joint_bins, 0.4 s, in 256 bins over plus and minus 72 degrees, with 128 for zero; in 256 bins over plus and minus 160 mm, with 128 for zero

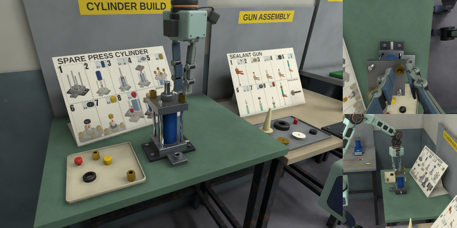R joints -19 24 4 103 -2 53 -78, 474 181 217, 0 1 -100, -98 -21 -1, 25. Torso joints 387. Base. Camera -9 458 400, 80 -40 -44, -45 -89 -1

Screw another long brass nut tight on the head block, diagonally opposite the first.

135 130 137 129 123 126 79 46 128 128 128 128
